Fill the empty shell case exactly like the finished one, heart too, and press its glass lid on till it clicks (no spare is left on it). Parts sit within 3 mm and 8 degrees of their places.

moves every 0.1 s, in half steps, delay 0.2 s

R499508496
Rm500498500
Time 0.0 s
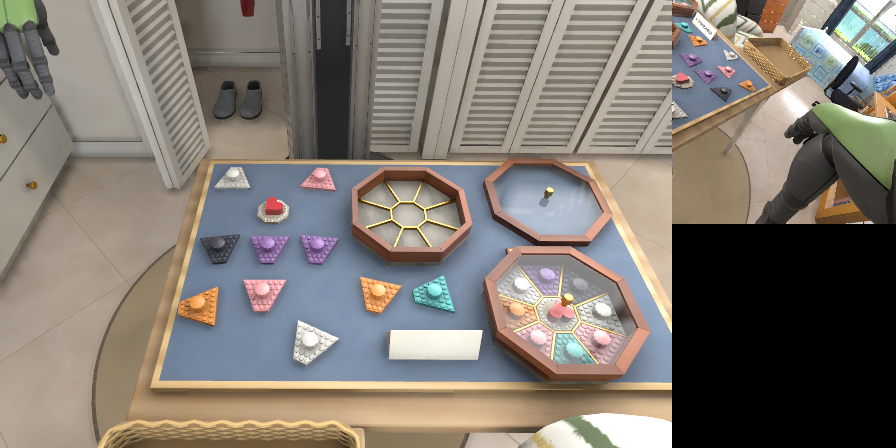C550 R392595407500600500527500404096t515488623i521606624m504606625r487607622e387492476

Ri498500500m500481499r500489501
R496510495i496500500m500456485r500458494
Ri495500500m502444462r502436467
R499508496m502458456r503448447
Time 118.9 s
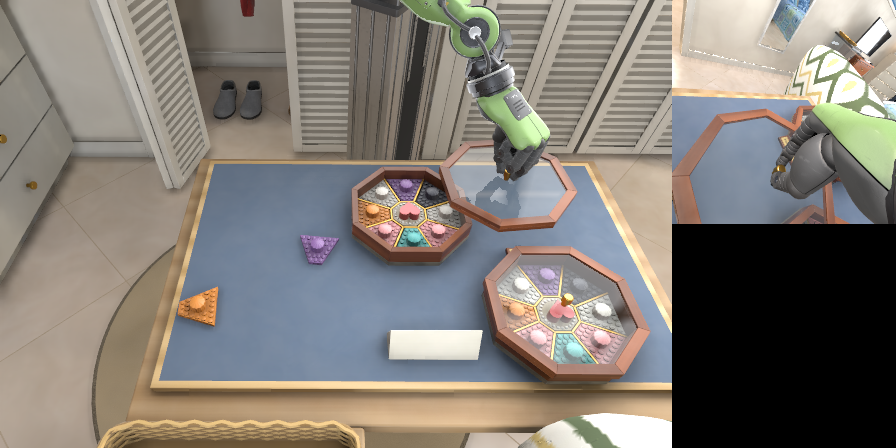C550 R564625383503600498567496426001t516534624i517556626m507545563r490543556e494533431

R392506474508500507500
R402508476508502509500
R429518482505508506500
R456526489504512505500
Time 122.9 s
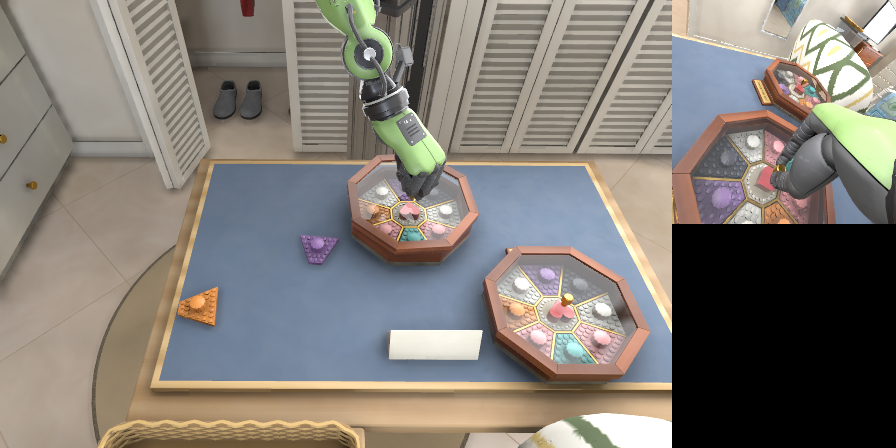C550 R532629377500600502568501427001t516535624i517557626m507545563r490543556e487523424

R500516497
R500516497
R500516497
hold
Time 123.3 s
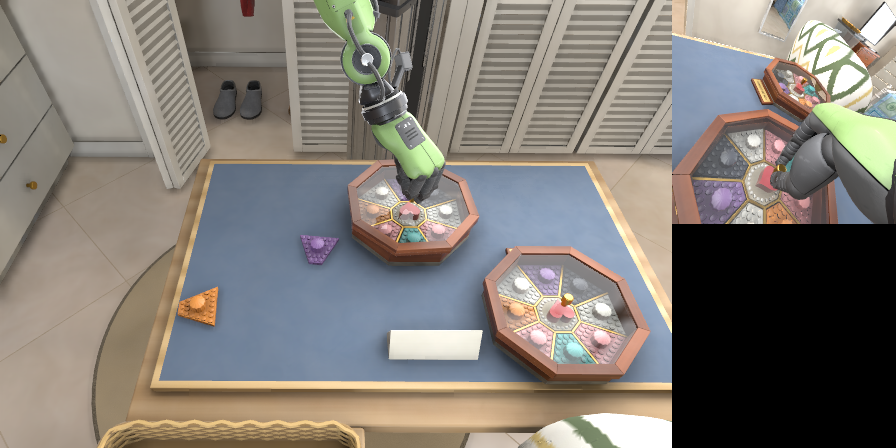C550 R532631377502600501568500426001t516535624i517556626m507545563r490543556e488525425

hold
hold
R499504496
R502496496
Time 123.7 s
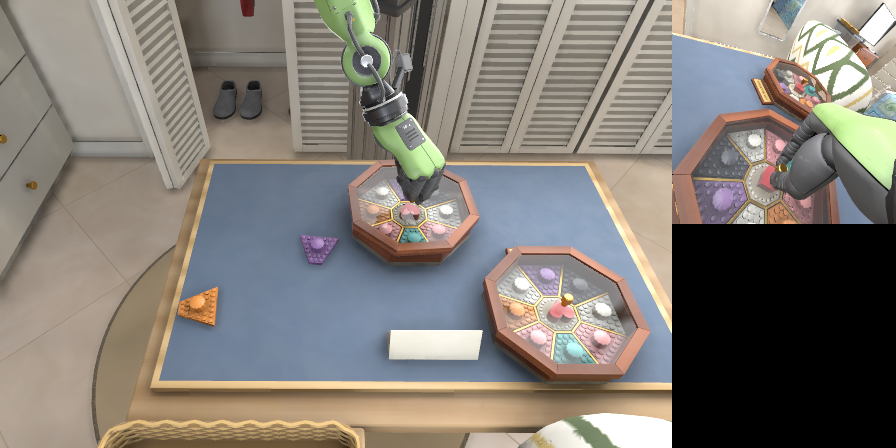C550 R533631377502600501568500426001t517535624i517556626m507545563r490543556e489525425

R502496496504504502500
R502496496506508501500
hold
hold
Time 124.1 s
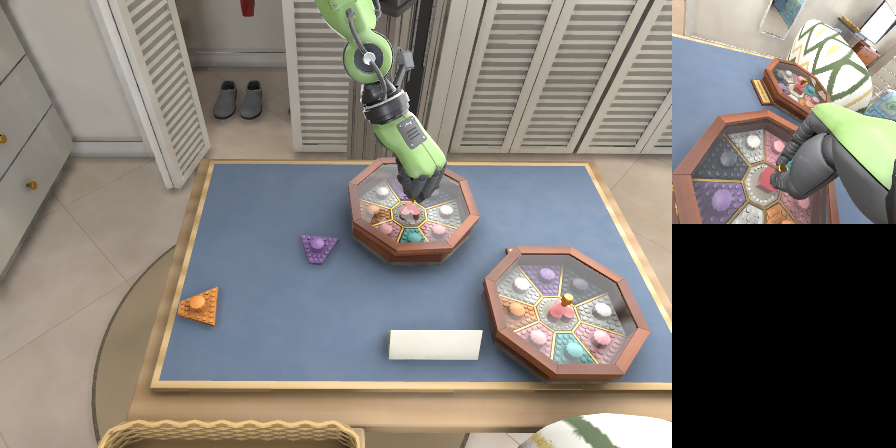C550 R533630376501600503566502425001t517535624i517556626m507545563r490543556e488523424

hold
hold
hold
hold
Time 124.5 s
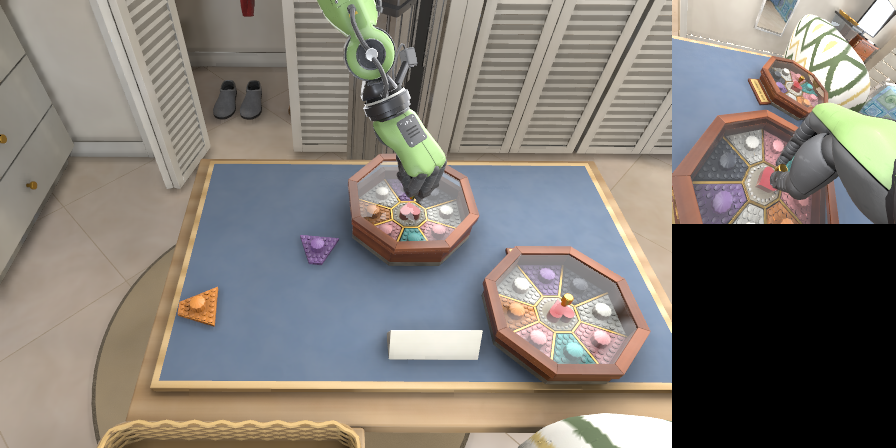C550 R532629377501600504565502424001t517535624i517556626m507545563r490543556e487523423

R500504497499498498500
R500502497499494498500
hold
hold
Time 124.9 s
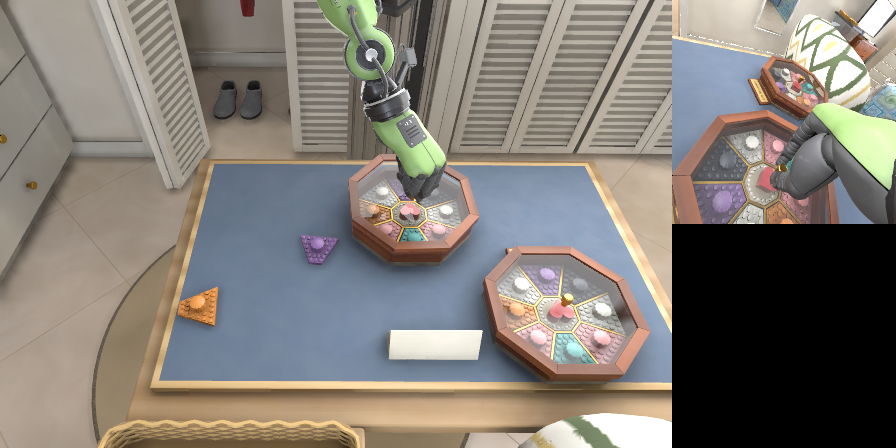C550 R532629377502600504566502425001t517535624i517556626m507545563r490543556e487522423

Rt500515495
hold
hold
R502508499500500497500
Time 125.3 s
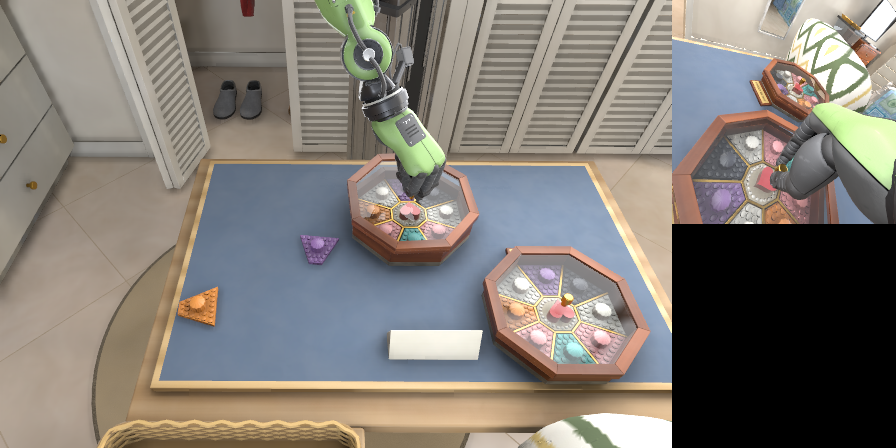C550 R532629377502600504567501426001t516535624i517556626m507545563r490543556e487522423

R502510499
R502512499t503516495
R503514497499500498500
R502516496
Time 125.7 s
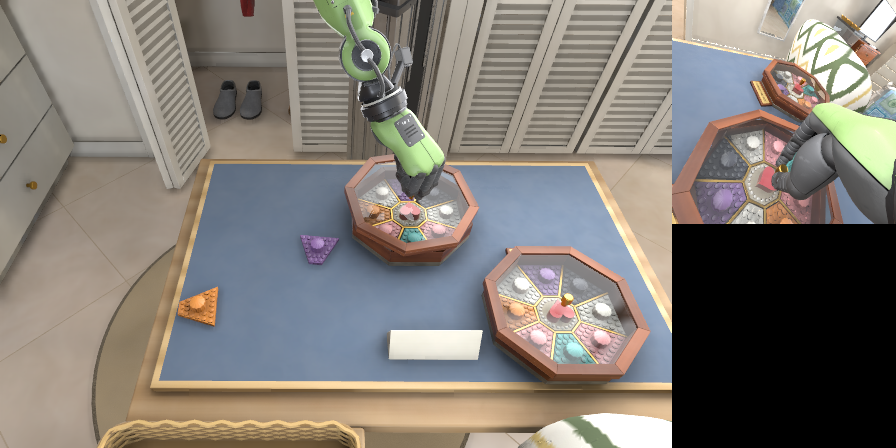C550 R532629377503600504567501426001t515535624i517556626m507545563r490543556e487523424

R502518496
R500518497498502501500
R500518497
R500516497500502500500
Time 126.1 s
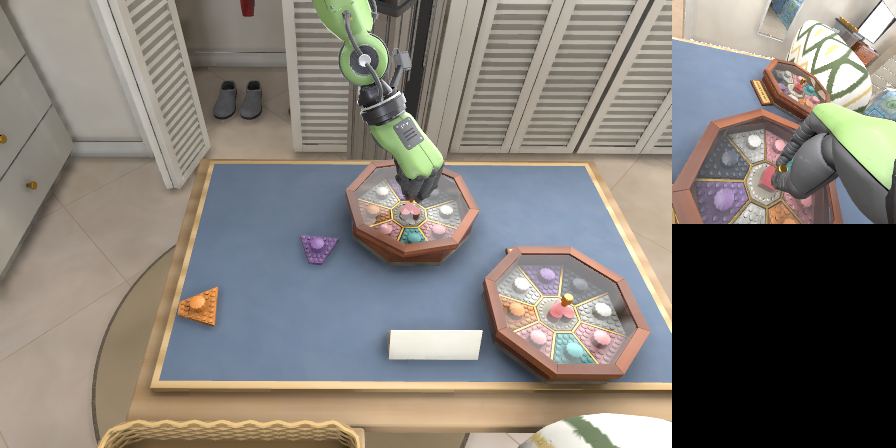C550 R532631377504600502567499425001t515535624i517556626m507545563r490543556e488525425

hold
hold
hold
R497504497501500502500
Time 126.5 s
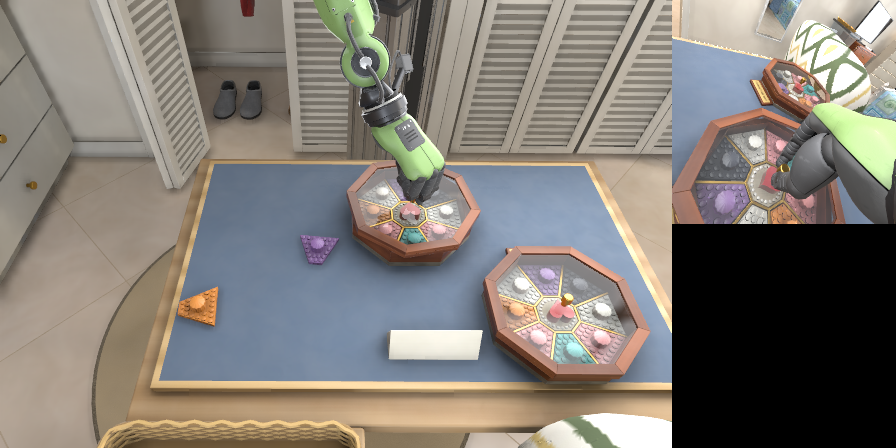C550 R533632377504600502566499425001t515535624i517556625m507545563r490543556e489526425

R502494496504502502500
R501492494508512504500t504516494
R499496493511522504500
R497500497507518502500
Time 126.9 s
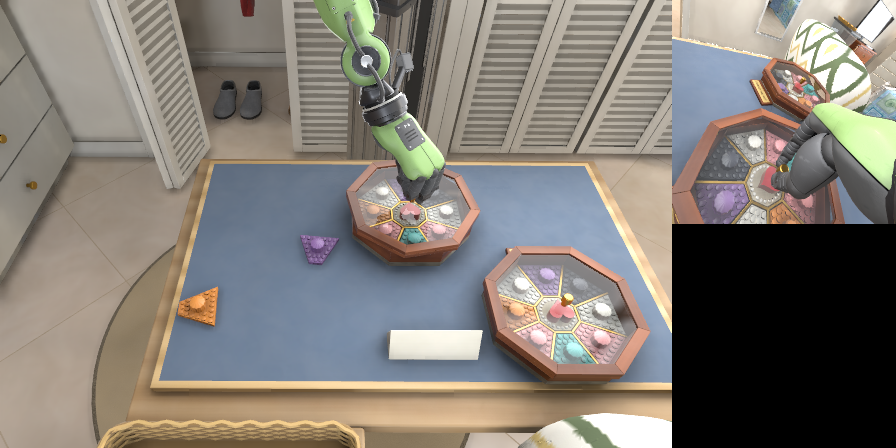C550 R533630377503600504565501424001t515535624i517556625m507545563r490543556e488523424

hold
hold
R502506496
hold
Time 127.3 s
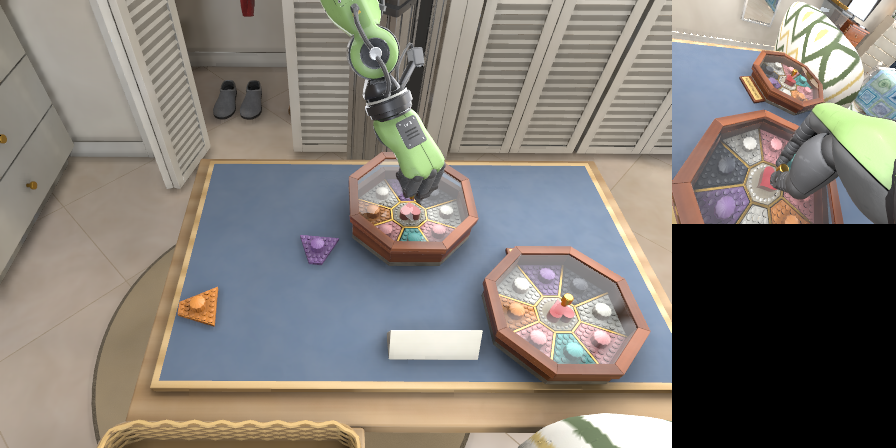C550 R532629377502600507557505418001t516535624i517556626m507545563r490543556e487523423

hold
R502504499497490500500
R502504499495482497500
R502506499495486497500
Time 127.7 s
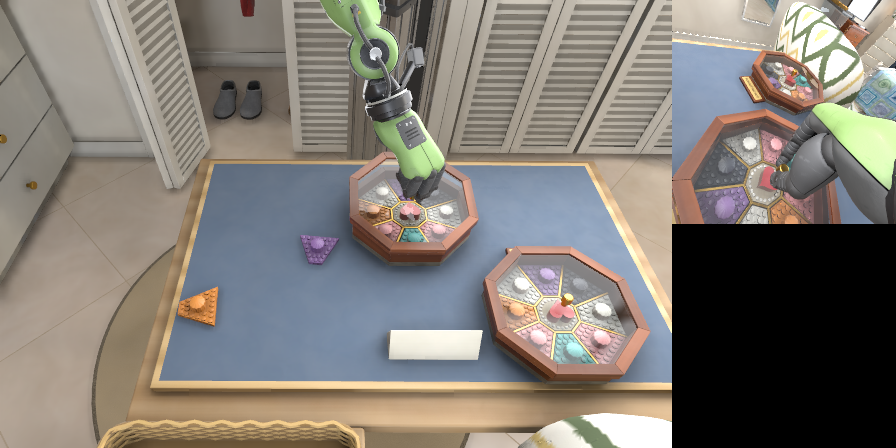C550 R533629377502600507558504418001t517535624i517556626m507545563r490543556e487523423

R500506497499494498500
hold
hold
R503508497497494500500
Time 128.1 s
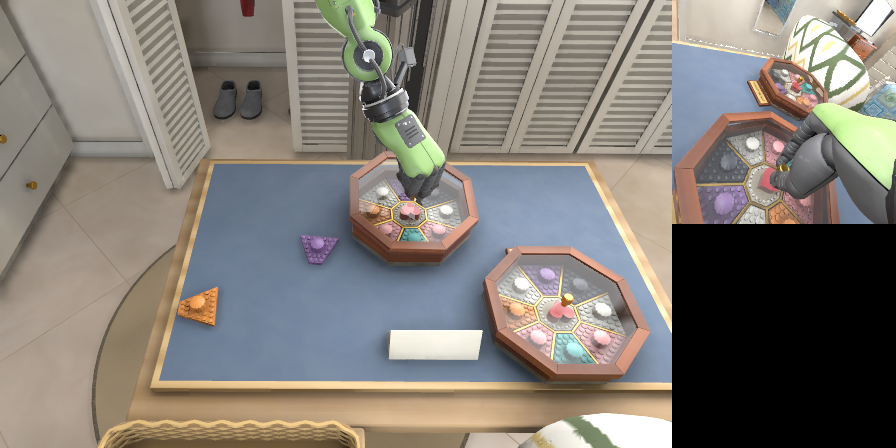C550 R532629377503600505564502423000t517535624i517556626m507545563r490543556e487522423

R502510499494486499500
R502512499493486498500
R502514499494492499500t501515495
R503516497
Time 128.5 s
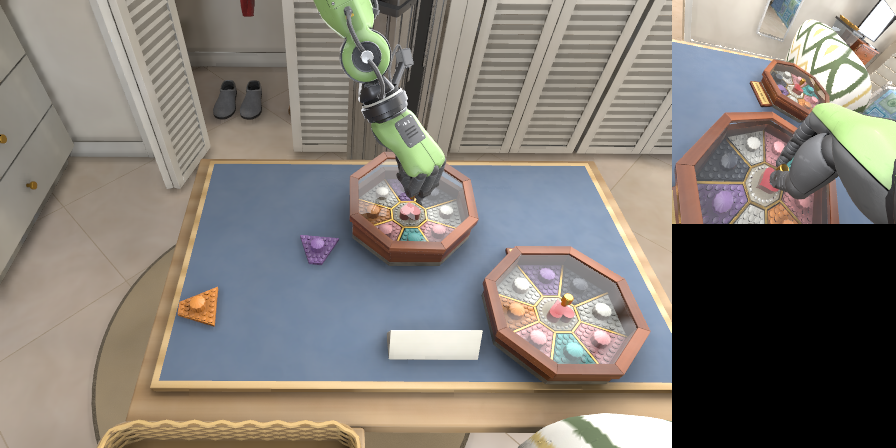C550 R532630377504600502569499427000t517535624i517556626m507545563r490543556e488523424

R500518497499500498500
R500518497499502498500
R502516496
R502514496
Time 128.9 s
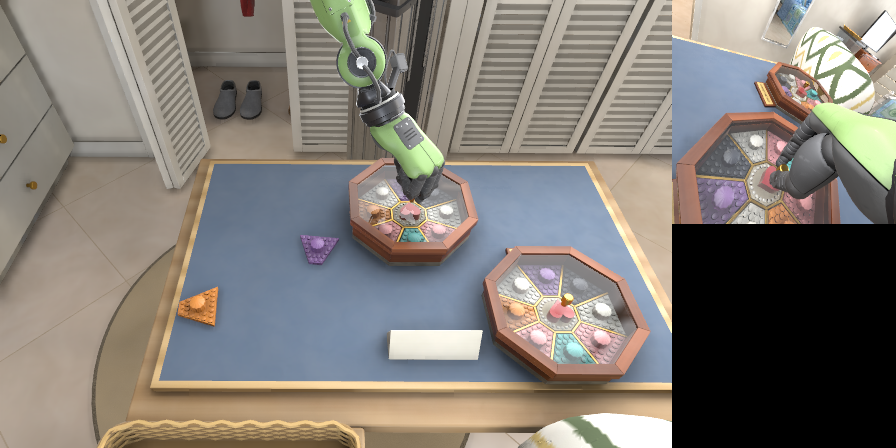C550 R532632377505600500570497429001t517535624i517556625m507545563r490543556e489526426

hold
hold
R503510497500500500500t501519493i503481491
R503512497t502525490i504475488
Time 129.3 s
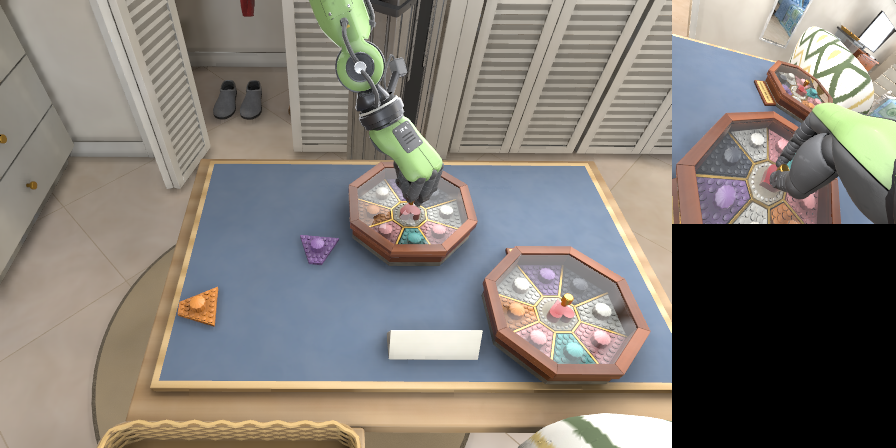C550 R533633377505600500569497428000t517535624i517556625m507545563r490543556e489527426

R502514496500502500500t502526489i505475487
R502516496t502527489i505475488
R497518493
R495516494
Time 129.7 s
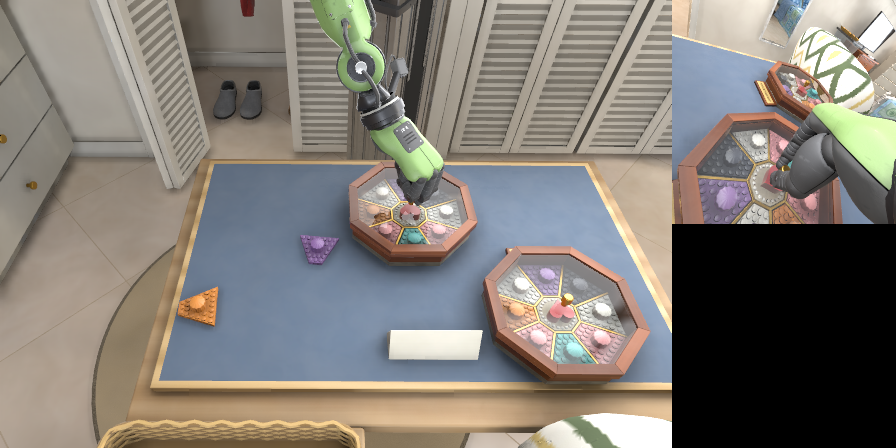C550 R534633377505600499569496428000t519541622i517550623m507545563r490543556e490528427

R495518494t496498502i499507502m500499512r500497510
R495518494501502502500t496499502
Rt496500502
Rt495501501
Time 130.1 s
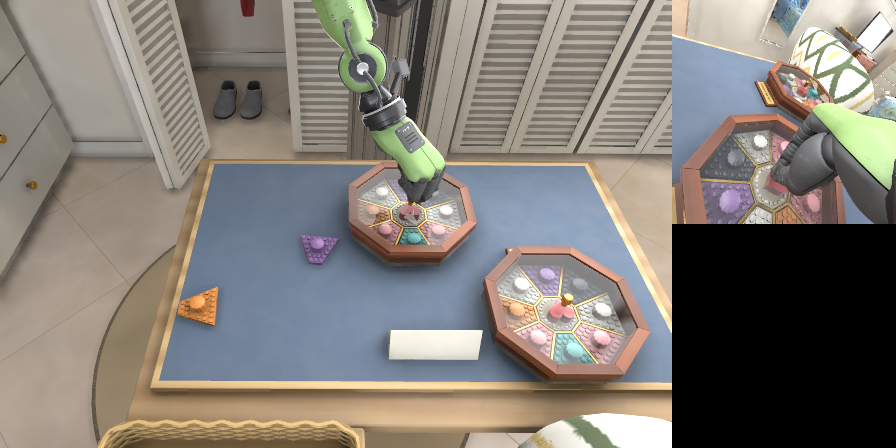C550 R534634377505600499569496427000t520541623i517552624m507543568r490541560e490528427

Rt495491501i499506501
R501516492t494480500i498514500
R505514493t493477500i498516500
R503512495t493477500i498517500
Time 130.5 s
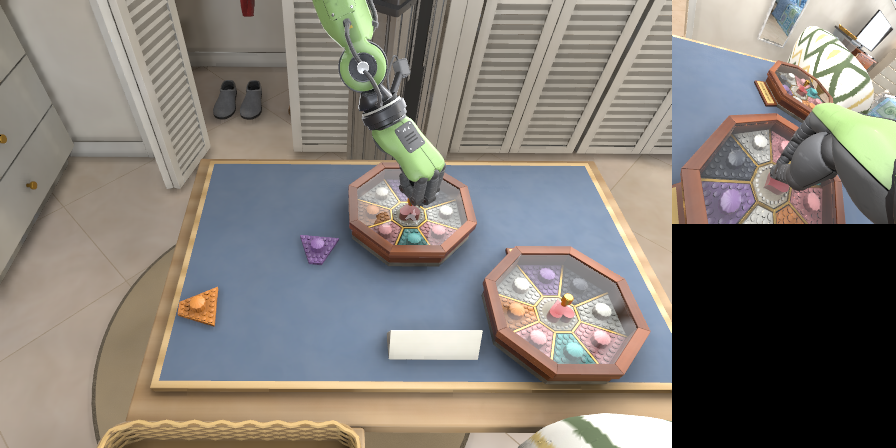C550 R534634377505600499568496427000t519540623i516557625m507544575r490540566e490528427

R497510497t493480500i499512500
Rt496491501i500505500
R494506499500498500500t501509500i502489499m500500498r500501499
R497492497500492500500t503524497i503477496m500500497r500500497
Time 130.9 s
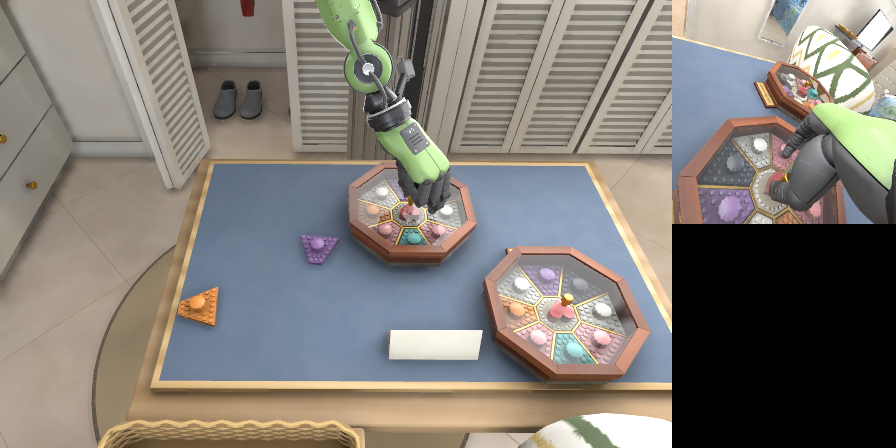C550 R535633377505600499568496427023t513521622i514575625m507544575r490540566e490528427

R499474496500484500500t504532491i504470491m500500497r500500497
R501448494500470500500t503524492m500500497r500500497
R502430496501456502500t497487503i498514504m499500502r500500503
R502422496503440500500t498484504
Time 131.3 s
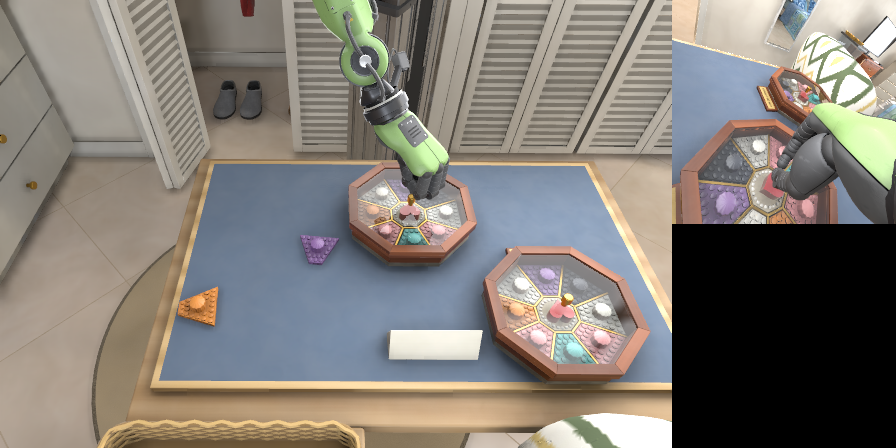C550 R534627377504600500576496435000t517542620i517552620m507544571r490540562e487521422

R503430497504434499500
R503458497503452500500m500500501
R503490500
hold
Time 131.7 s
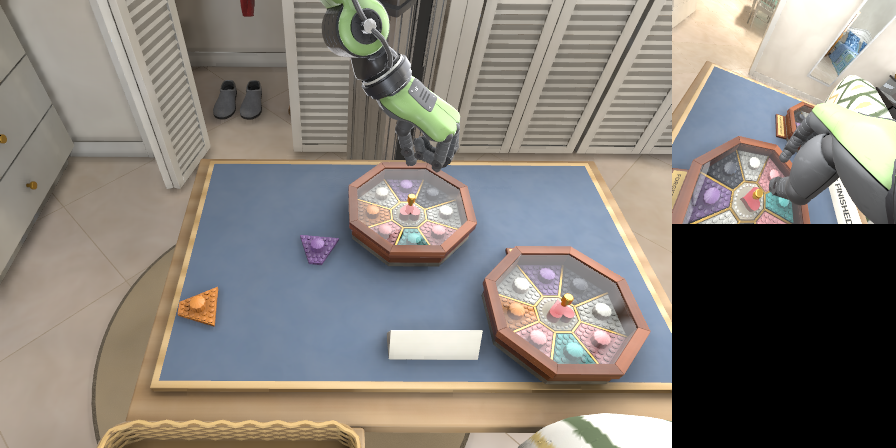C550 R534612377503600503595498470013t515527624i515567625m506544574r490540566e486502405

hold
hold
hold
hold
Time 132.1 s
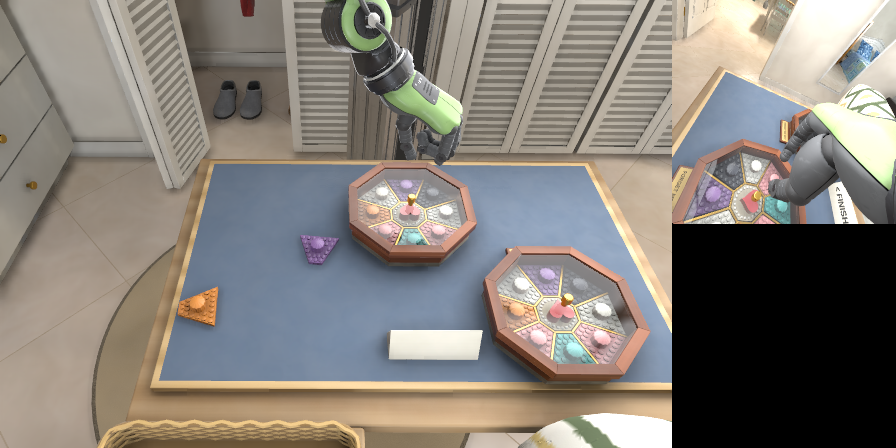C550 R534611378503600503596498471014t515526624i515567625m506544574r490540566e486502405

hold
R502510499500500500500
hold
hold
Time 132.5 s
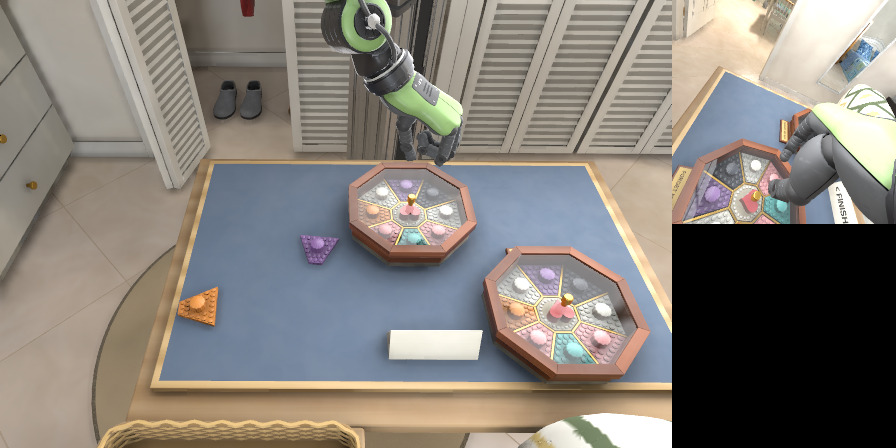C550 R534611377503600503596498471014t515526624i515567625m506544574r490540566e486502405

R502510496
hold
hold
hold
hold
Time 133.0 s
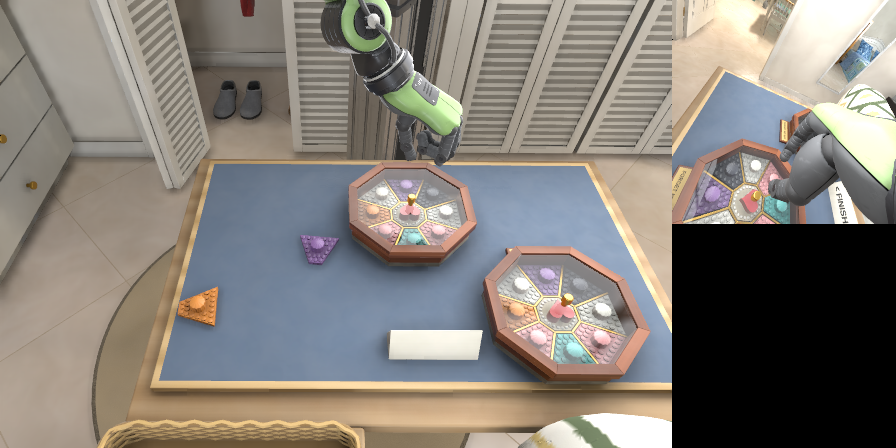C550 R534611377503600503596498471014t515526624i515567625m506544574r490540566e486502405

hold
hold
hold
hold
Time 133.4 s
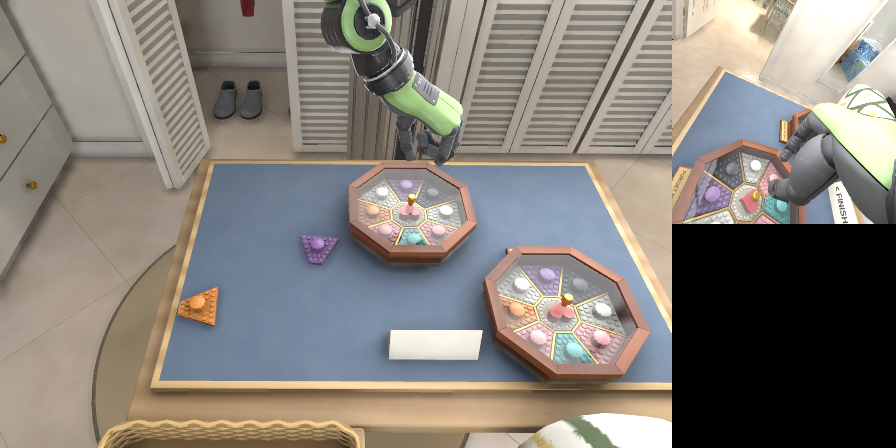C550 R534611377503600503596498471014t515526624i515567625m506544574r490540566e486502405

done
